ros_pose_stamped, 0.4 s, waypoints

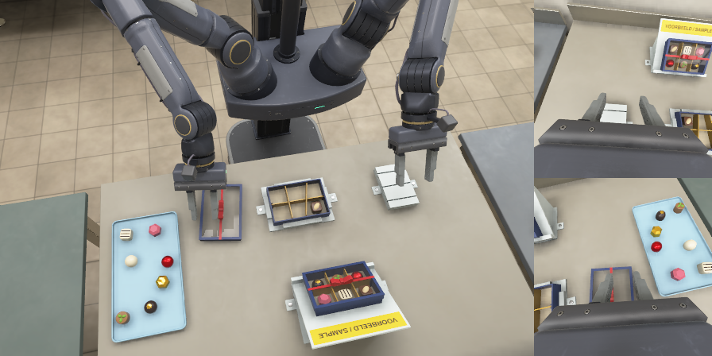R 515 -346 77, 61 -11 -79, -18 -98 0, 36. L 560 135 147, 67 -3 -74, -4 -100 0, 60. Camera 827 -290 851, -43 12 -89, 23 97 3
right_pose: {position: {x: 0.5152, y: -0.3455, z: 0.0771}, orientation: {x: 0.941, y: -0.087, z: 0.325, w: 0.028}}
right_gripper: {position: 0.0357}
left_pose: {position: {x: 0.5596, y: 0.1354, z: 0.1467}, orientation: {x: 0.934, y: -0.018, z: 0.358, w: 0.010}}
left_gripper: {position: 0.0596}

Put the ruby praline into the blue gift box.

right_pose: {position: {x: 0.5048, y: -0.4710, z: 0.0617}, orientation: {x: 0.937, y: -0.123, z: 0.325, w: 0.041}}
left_pose: {position: {x: 0.5597, y: 0.1349, z: 0.1469}, orientation: {x: 0.933, y: -0.018, z: 0.358, w: 0.010}}
